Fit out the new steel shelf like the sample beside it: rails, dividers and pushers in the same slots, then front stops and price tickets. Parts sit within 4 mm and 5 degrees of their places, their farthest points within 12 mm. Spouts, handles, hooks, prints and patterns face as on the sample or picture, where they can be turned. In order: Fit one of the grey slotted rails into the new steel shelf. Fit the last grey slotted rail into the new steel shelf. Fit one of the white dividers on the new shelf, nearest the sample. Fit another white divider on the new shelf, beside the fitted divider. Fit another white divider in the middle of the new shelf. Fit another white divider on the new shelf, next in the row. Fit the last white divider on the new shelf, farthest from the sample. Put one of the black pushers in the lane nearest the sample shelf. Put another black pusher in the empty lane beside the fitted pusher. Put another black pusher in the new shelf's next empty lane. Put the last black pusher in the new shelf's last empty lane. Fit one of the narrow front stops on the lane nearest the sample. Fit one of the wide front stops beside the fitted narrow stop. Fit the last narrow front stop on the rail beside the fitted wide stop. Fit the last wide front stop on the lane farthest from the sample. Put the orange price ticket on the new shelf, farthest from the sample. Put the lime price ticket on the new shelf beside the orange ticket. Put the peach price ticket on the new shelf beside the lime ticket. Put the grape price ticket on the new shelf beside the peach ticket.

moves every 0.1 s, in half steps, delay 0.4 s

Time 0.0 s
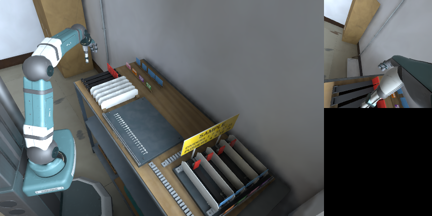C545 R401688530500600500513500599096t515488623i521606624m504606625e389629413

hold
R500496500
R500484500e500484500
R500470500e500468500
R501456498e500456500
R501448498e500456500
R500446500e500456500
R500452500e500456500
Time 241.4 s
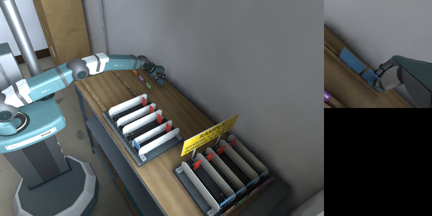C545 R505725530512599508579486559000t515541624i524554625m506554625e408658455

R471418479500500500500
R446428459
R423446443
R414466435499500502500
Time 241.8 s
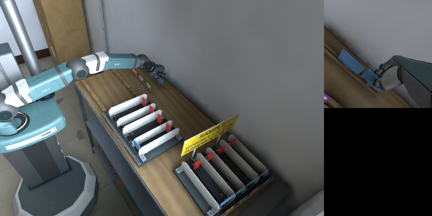C545 R505720530512599508579486559000t515541624i524554625m506554625e408657455

R409482434
R409488434497500503500
R408490433
R409490434497500503500
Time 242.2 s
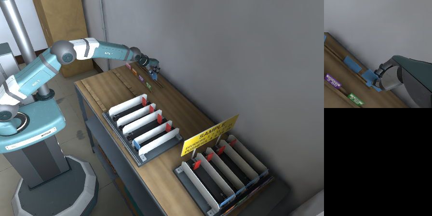C545 R490707520512599508579485559000t515541624i524554625m506554625e397626447

R409492434
R409492434499500504500
R409490434
R408490436497500503500
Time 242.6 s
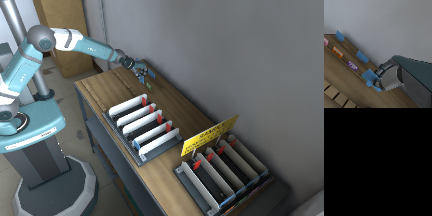C545 R474704508512599508579486559000t515541624i524554625m506554625e387613440

R408492436497500503500
R409492434
R409490434497500503500
R412490437497500503500
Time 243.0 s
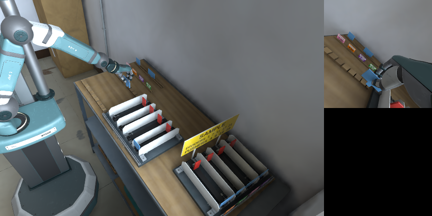C545 R455702494511599508580487559000t515541624i524554625m506554625e374601430

R422492444499500504500
R438494455
R466498475497500503500
R488500493
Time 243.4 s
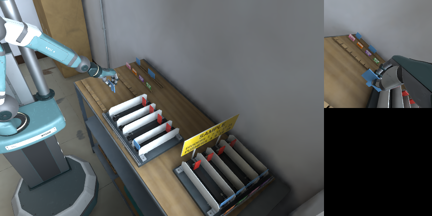C545 R435700480510599507580488559000t515541624i524554625m506554625e359593419

hold
hold
hold
hold
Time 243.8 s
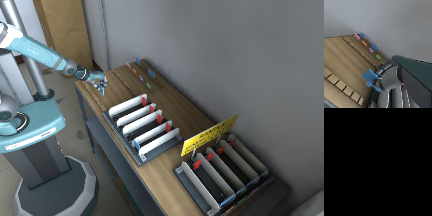C545 R425699473508599506580490559000t515541624i524554625m506554625e348591411

B503500499
B511500499
B522500500
B535500501
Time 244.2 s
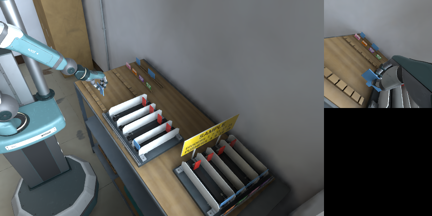C545 R425700473508600506580490559000t515541624i524554625m506554625e348591411

B546500501
Rt501515494i498493497 B554500501
B561500501
B566500501
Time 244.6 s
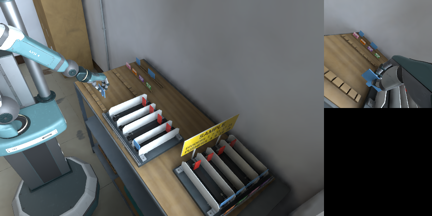C545 R428700468508600506580490559000t515541624i524554625m506554625e350591407

B568500500
B567500500
B565500500
B561500501
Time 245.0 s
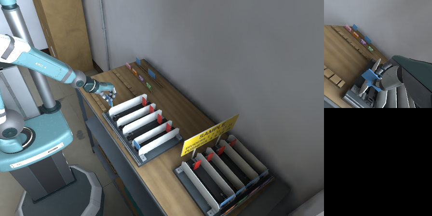C545 R442700449508600506580490559000t515541624i523554625m506554625e363591390

B553500501
B544500501
B534500500
B522500500
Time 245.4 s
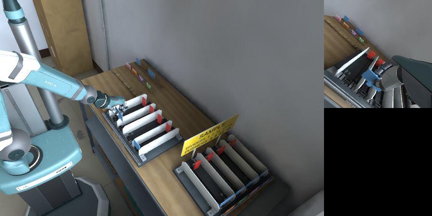C545 R458700427508600506580490559000t515541624i523554625m506554625e379591367

B510500500
hold
hold
hold
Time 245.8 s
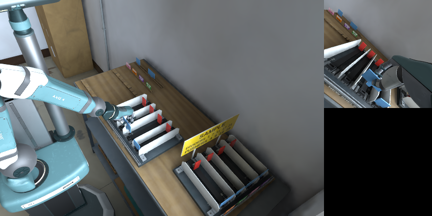C545 R468700412507600506580490560000t515541624i523554625m506554625e391591350

Rt501515494m500492495
hold
hold
hold
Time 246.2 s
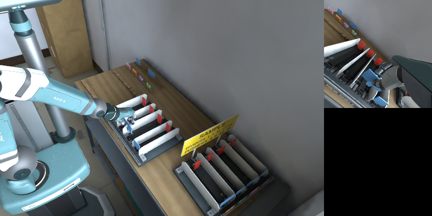C545 R468700412508600506580490560000t515541624i523554625m506554625e392591349

hold
hold
R501522496501498493500
R499544492502496488500
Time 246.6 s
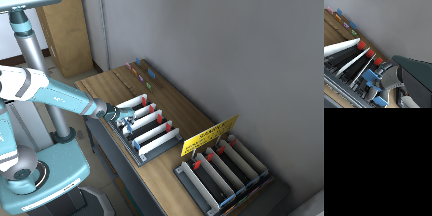C545 R468700412508600506580490560000t515541624i523554625m507553624e392591349

R501552493502496491500
R500546497501498496500
R498530499
hold
hold
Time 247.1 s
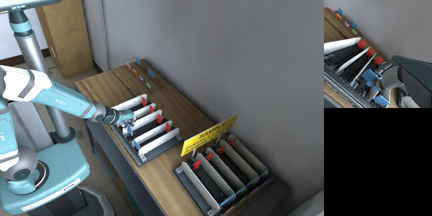C545 R469704411512599507578487561000t515541624i523554625m507553624e394591351

hold
hold
hold
hold
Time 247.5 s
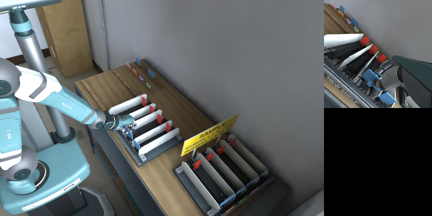C545 R469710411513599507578485561000t515541624i523554625m507553624e399592355

R501502498
R501506498502502501500
R501508498
R500508500
R500508500
R500508500i499494498m499492496
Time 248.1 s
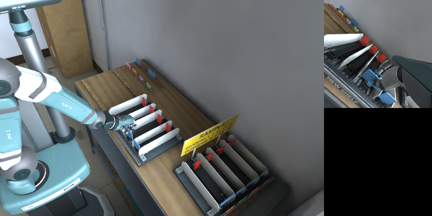C545 R469711410513599507578485561000t515541624i523554625m507553624e400592355

hold
hold
hold
R500508500t502522490i498490496m499489494
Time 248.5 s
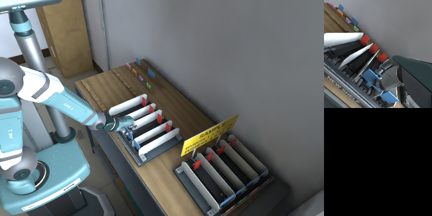C545 R469712410513599508578485560000t515541624i524554625m507553624e401593356

R500512500t502523490i498489496m499488494
R503516500
R503516500i497490496
R500514500
hold
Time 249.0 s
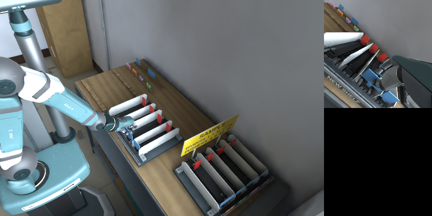C545 R469713410513599508578485560000t515541624i524554625m506553624e401593356

hold
hold
hold
R500506497503504503500
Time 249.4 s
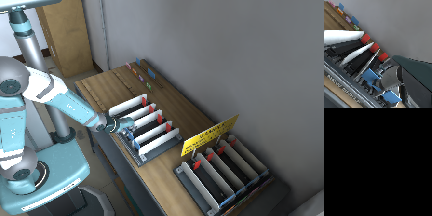C545 R469715411513599508578485560000t515541624i524554625m507554625e403593358

R498506496506508505500
hold
hold
Rt503523490m498487493
hold
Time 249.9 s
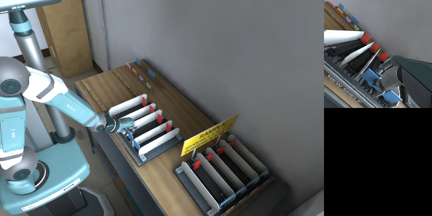C545 R469715410513599509579485559000t515542624i524554625m507554625e403593358

hold
R498504499t501512495i499495498m498493496
R500502500t499500500i499500500m499500500
Rt499498500i500502500m500502500
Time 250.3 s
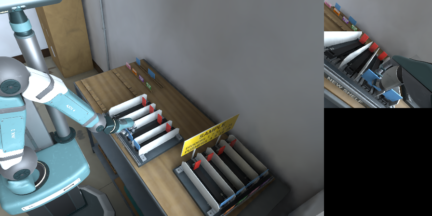C545 R469715410512599510581485557000t515542624i524554625m508554625e403593358

R500494500t500496500i500504500m500504500
R500466500t500494500i500507500m499507500
R506436502t500493500
R528434520t500495500m498504500
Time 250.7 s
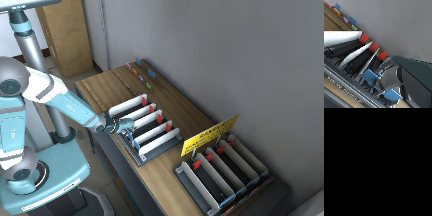C545 R469715410512599510581485557000t515540624i524554625m509554625e403593357

R555452540t500498500
R579478559
R586494565m500500501
R589500567
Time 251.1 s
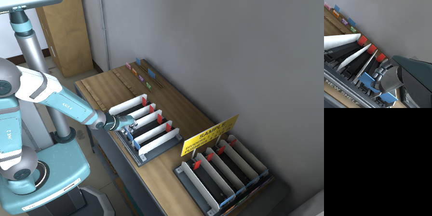C545 R469708411512599510581485557011t515534624i524560625m508561625e398592354

R591502569
R591502569
R589502567
R589504567
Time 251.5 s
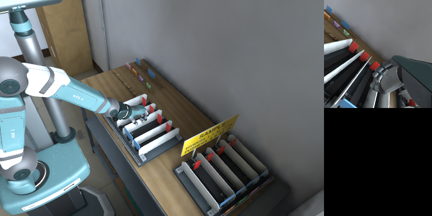C545 R483702421511599509581485557015t515532624i524562625m507562625e405594359

R589508567
R588514569
R588518569500500500500
R587524568
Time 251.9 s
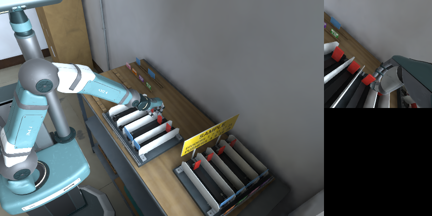C545 R505702437511599509581486557015t515532624i524562625m507562626e422604371

R587530568498498499500
R585532569
R584532568498498499500
R573530559
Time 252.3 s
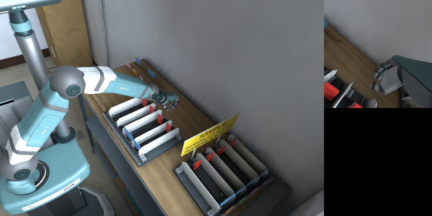C545 R521705449510599509581486557015t515532624i524562625m507562626e432614379

R557526547
R533514526
R512506510
hold
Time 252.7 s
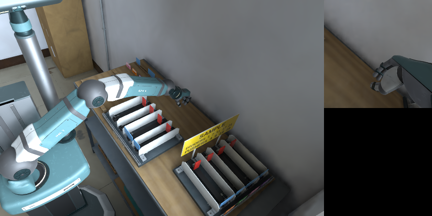C545 R541711465509599507580488559015t515532624i524562625m507562626e448642391

hold
hold
B496500500
B489500500
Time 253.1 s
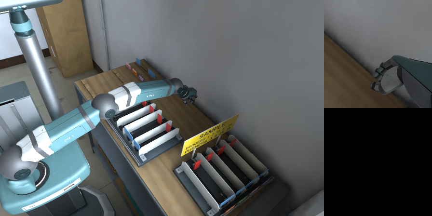C545 R547714469509599507580488559015t515532624i524562625m507562626e451653393

B481500500
B473500500
B466500500
B459500499
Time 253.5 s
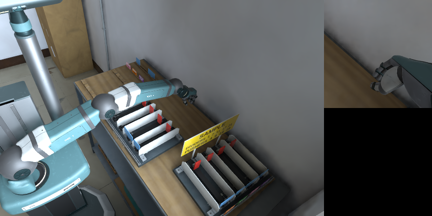C545 R547714470510599508580487559015t515532624i524562625m507562626e450653393

B452500499
B446500499
B441500499
B437500499
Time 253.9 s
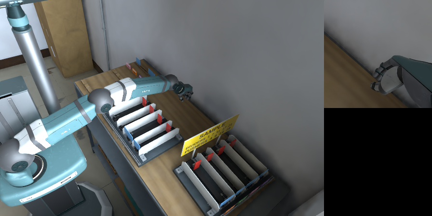C545 R539714480510599508580487559015t515532624i524562625m507562626e442653405

B432500499
B429500499
B427500499
B426500499
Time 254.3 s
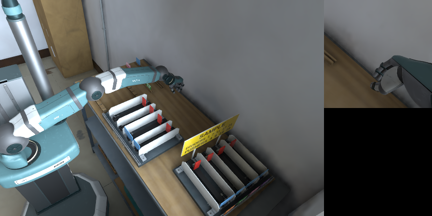C545 R528714496510599508580487559015t515532624i524562625m507562626e432653419

B426500499
B425500499
B427500499
B429500499
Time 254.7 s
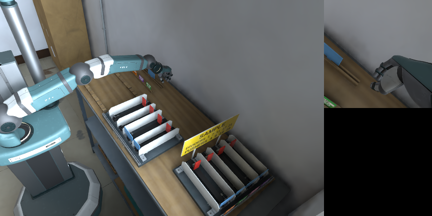C545 R511714519510599508580487559015t515532624i524562625m507562626e415653443

B432500499
B436500499
B441500499
B446500499
